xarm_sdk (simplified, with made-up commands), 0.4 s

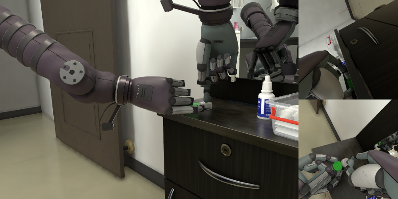R 634 -468 672, -30 -6 -95, 93 19 -30, 0, tips 35 88 105, 29 116 141, 5 32 67, -9 30 61, -22 31 56. L 666 -417 636, 90 -39 -20, 39 92 0, 8, tips 16 -30 138, 15 -68 139, 7 -38 65, -9 -37 58, -23 -36 52. Camera 93 -680 789, 81 54 -21, 55 -84 -4
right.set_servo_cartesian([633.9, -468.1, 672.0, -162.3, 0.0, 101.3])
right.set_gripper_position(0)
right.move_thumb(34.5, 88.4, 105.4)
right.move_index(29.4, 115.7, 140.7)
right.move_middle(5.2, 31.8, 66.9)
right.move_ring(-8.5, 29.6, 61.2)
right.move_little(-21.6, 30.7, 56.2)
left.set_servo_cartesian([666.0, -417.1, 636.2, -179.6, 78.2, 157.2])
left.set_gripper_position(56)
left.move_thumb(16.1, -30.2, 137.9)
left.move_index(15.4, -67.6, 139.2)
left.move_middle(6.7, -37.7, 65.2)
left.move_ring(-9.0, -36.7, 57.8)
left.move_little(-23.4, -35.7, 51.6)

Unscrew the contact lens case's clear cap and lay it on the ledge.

right.set_servo_cartesian([627.3, -468.4, 655.4, -157.8, 0.0, 101.8])
right.move_thumb(35.1, 89.1, 105.5)
right.move_index(31.4, 117.6, 140.7)
right.move_middle(5.2, 31.8, 66.7)
right.move_ring(-8.4, 28.8, 61.5)
right.move_little(-21.6, 30.8, 56.1)
left.set_servo_cartesian([667.5, -416.9, 635.4, -180.5, 78.1, 156.7])
left.set_gripper_position(0)
left.move_thumb(18.1, -60.2, 125.9)
left.move_index(21.4, -18.6, 115.2)
left.move_middle(6.7, -37.7, 65.1)
left.move_ring(-9.0, -36.7, 57.9)
left.move_little(-23.4, -35.7, 51.5)
